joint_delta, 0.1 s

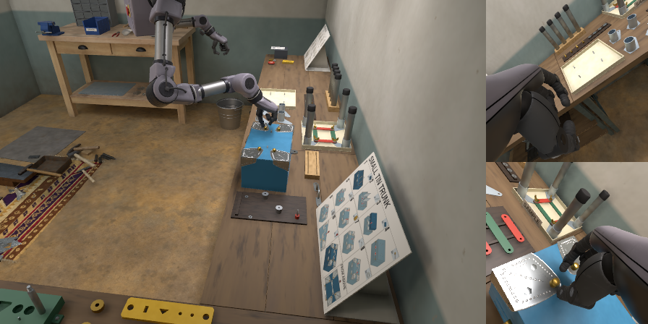R joints -25 33 118 14 -55 26, 367 -399 976, 0 0 -100, 99 -11 0, 10, tips 11 29 124, 22 65 125, 5 44 73, -11 40 65, -27 38 59. L joints -6 51 106 64 -56 -21, 462 438 1043, 4 -2 -100, -87 50 -5, 11, tips 16 -28 108, 22 -65 110, 5 -43 74, -11 -40 66, -27 -38 59. Torso joints 637. Base. Camera -221 -1549 1623, 32 77 -55, 92 -38 0

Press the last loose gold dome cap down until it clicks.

R500500500500500500502t503498500i500501500m500499502r500500500l500500500 L500500500500500500501t500500500i500499500m500500499r500500500l500500500
